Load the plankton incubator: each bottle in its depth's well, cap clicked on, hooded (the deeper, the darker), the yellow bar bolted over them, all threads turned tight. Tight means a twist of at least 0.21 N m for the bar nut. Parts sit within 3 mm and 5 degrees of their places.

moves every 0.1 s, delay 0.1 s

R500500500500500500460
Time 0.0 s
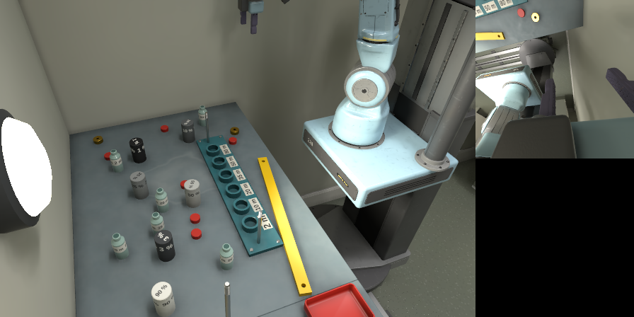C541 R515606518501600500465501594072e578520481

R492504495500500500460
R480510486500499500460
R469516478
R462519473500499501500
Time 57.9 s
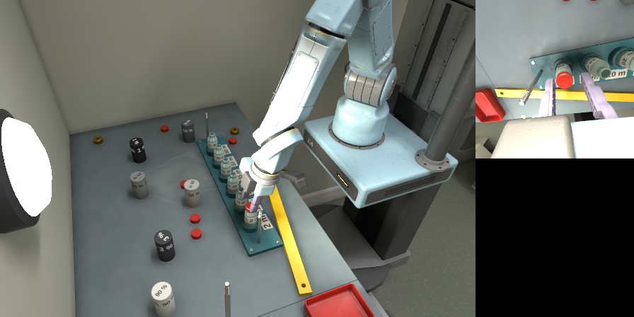C541 R511658392478597491462500592037e555539424

R462513496506478491500
R459521495506475490500
R460526495507475491500
R460528496507476493500
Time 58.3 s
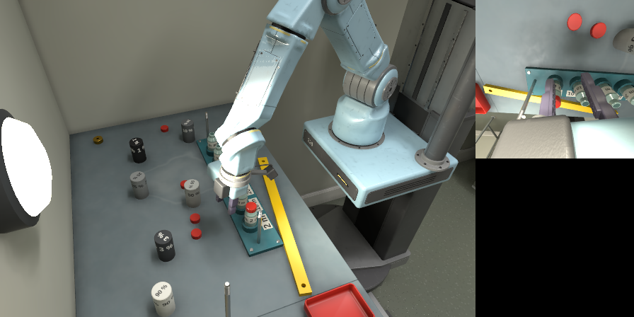C541 R495664390494600495433500575037e534551426

R465528496507479494500
R476525498505486496500
R487520499503492498500
R495510500
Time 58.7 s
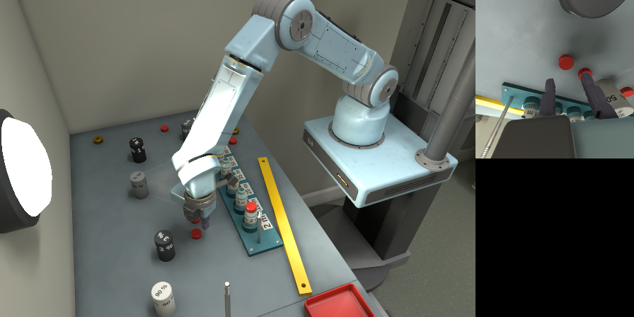C541 R482676389503600503416500554037e523566424

R499503500
hold
hold
R500505500
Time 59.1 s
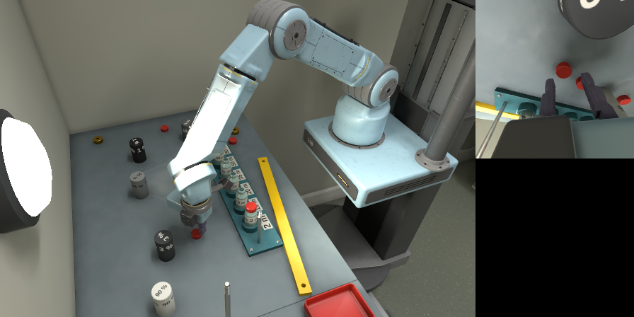C541 R481677389503600504415500553037e522566424

R500510500
R500513499
R500513500
R499510501
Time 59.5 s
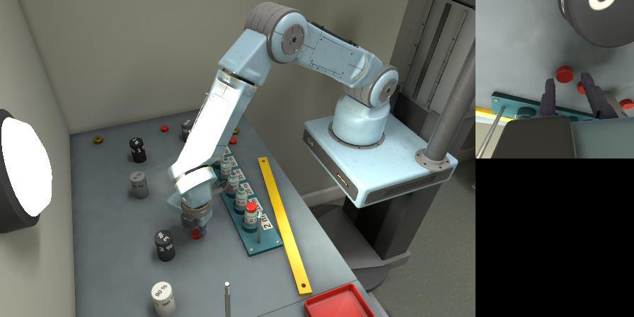C541 R482682389503600504415500553037e521569422

R498507501
hold
hold
R500500501
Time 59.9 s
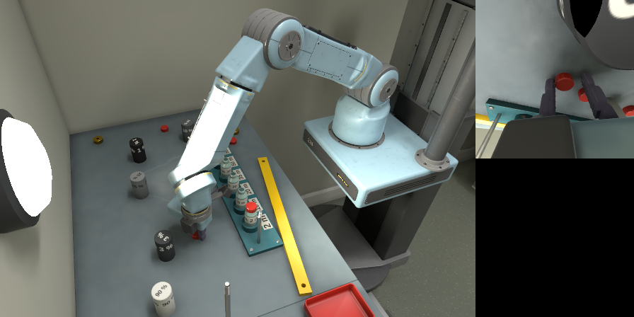C541 R481684389503600504415500553037e520571422

hold
R500500500
hold
R500500500500500500480
R500500500
hold
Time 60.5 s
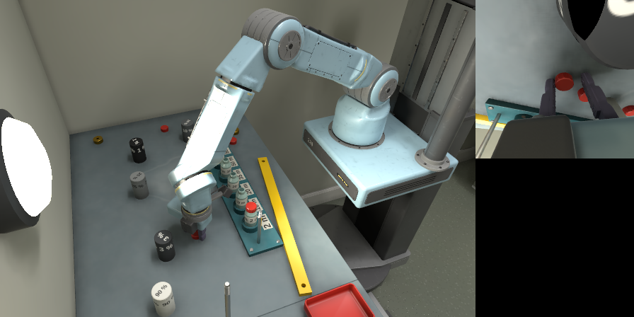C541 R481684389503600504415500553037e520571422

hold
hold
hold
hold
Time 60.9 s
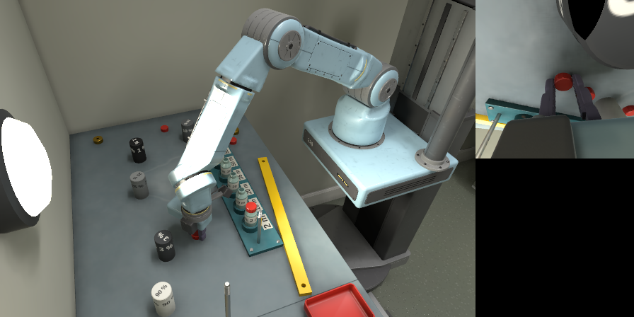C541 R481684389503600504415500553025e520571422

hold
R500491500500500500490
R501476501500501500500
R507462505500504500500
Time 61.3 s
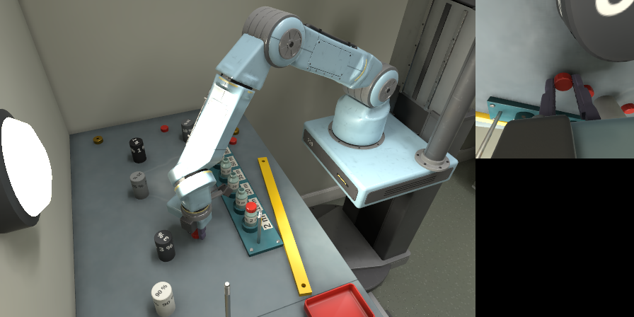C541 R481680389503600504416500554025e522567423

R515455510500510500500
R525459517500517500500
R534468523500524500500
R539477527500528500500
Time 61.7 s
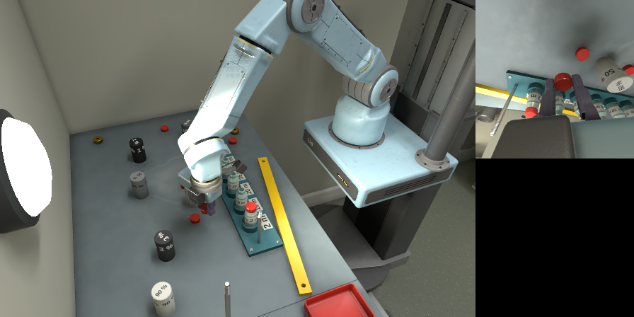C541 R491662396503600503431500573025e533551429

R542484529500529499500
R538493526500526499500
R526504518500518499500
R514508510500510500500
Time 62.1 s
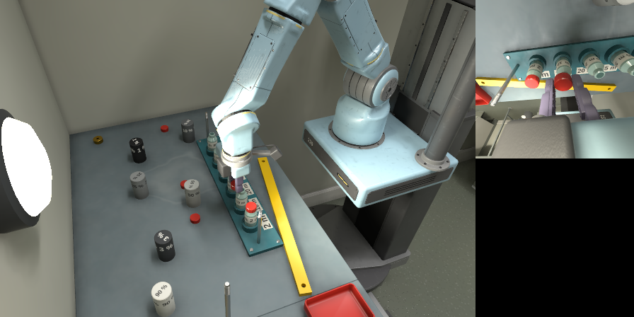C541 R506659406504600501462500592025e543541433

R505505504500504500500
hold
hold
hold
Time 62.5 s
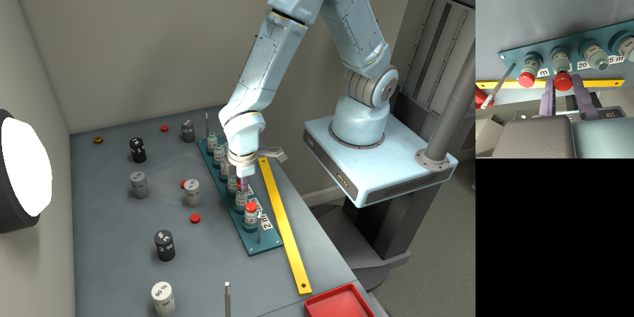C541 R507660407504600501465500594025e543541433

R500503500501500500500
R500506500
R500507499
R500507500
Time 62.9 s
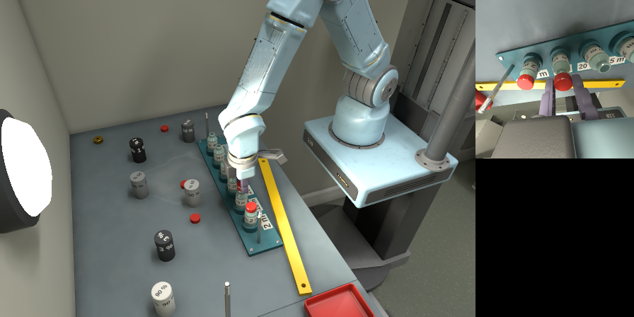C541 R507662407504600502465499594025e543542432

R500508500
R500509500
R500510500
R500510500
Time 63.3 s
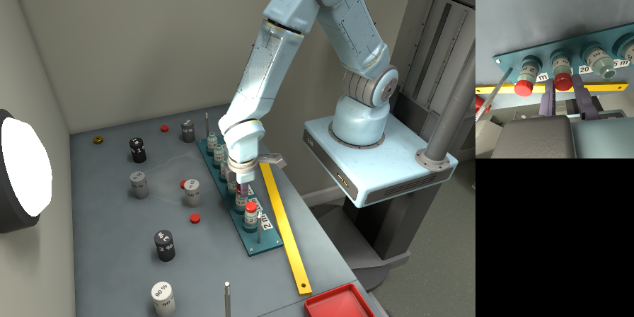C541 R507665407504600502465499594025e541544430

hold
hold
R501503500
R501497500
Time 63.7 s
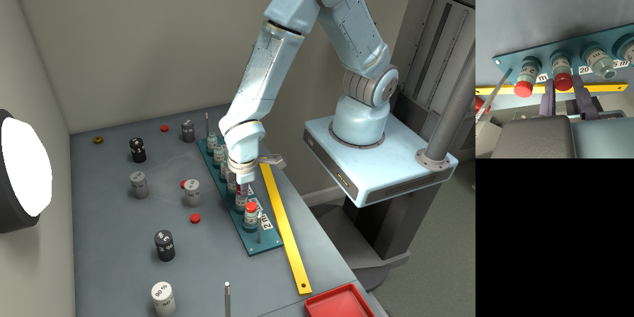C541 R507665407503600503465499594025e541544430

R500496500
hold
hold
hold
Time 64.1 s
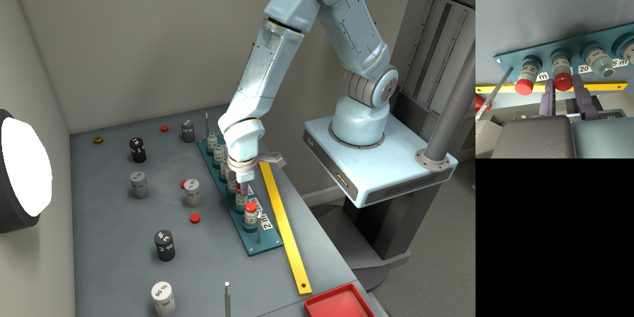C541 R507664407504600502465499594025e541543431

R501502500
R500504500
hold
hold
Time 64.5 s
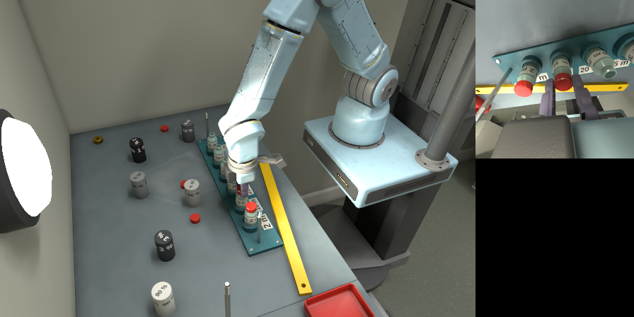C541 R507665407504600502465499594025e541544431

hold
R500501500500500500513
hold
R500500500
hold
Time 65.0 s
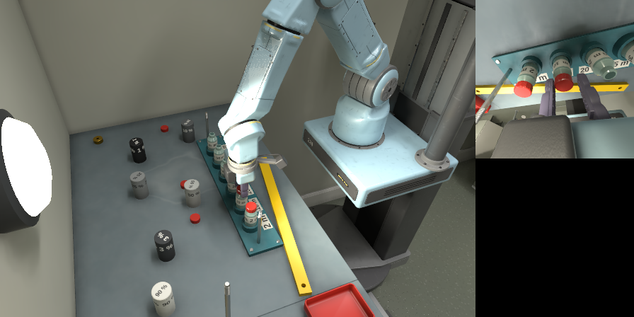C541 R507665407504600502465499594038e541544430

R500499500
R501497498
R498491497500498500500
R493482497500493499500
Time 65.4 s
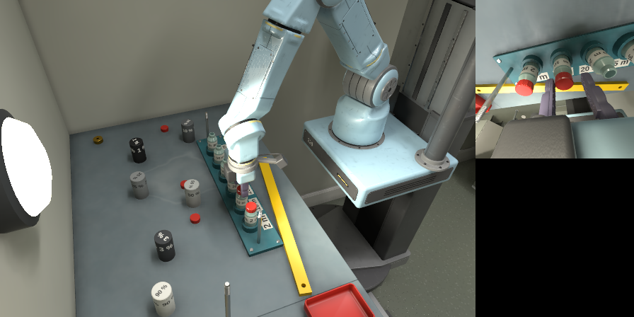C541 R507663407504600502464499593038e542543431

R480482497500484499500
R464491494501471499500
R454504491502463498500
R453513491502462498500
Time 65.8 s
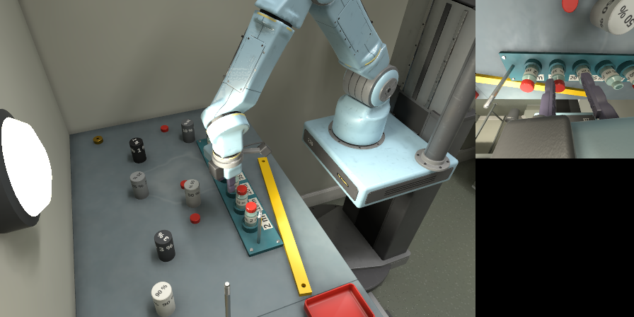C541 R494659404505600505432500573038e535547434

R460523493501468499500
R470534495500476500500
R482537496500485500500
R492532498500493500500
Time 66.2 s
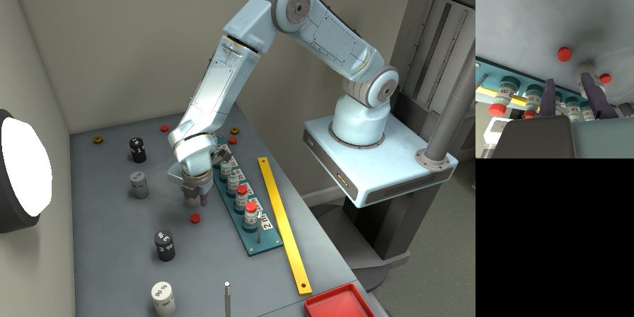C541 R480672402504600508410500543038e522560432

R498521499
hold
hold
R501500500
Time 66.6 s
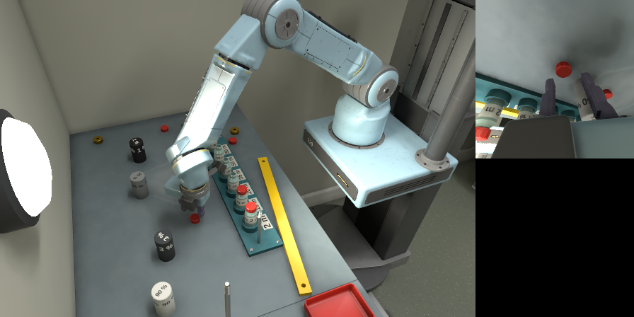C541 R480677401504600508409500542038e520564431

hold
R500503500
R500508500
R500512500
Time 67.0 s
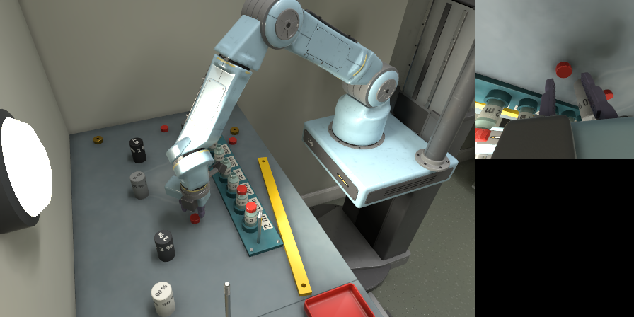C541 R480679402504600508409500542038e519565430

R501514500
R500512500
R498509500
R498505500
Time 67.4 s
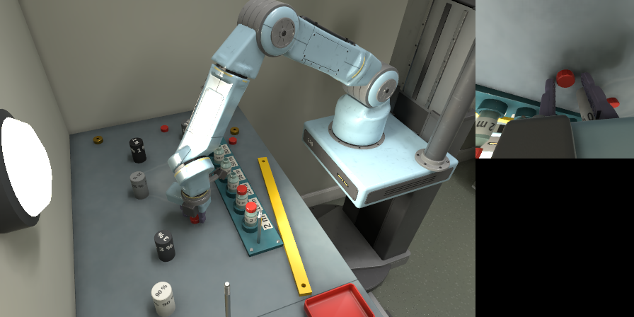C541 R480684402504600508409500542038e518568429

R499502501
hold
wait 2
R500500500500500500480
hold
